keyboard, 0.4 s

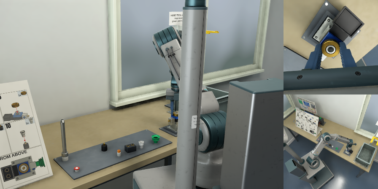R 180 520 1409, 0 100 0, 99 0 -15, 34. Base. Camera 610, 0 29 96, 100 -1 0

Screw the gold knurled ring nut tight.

> z13
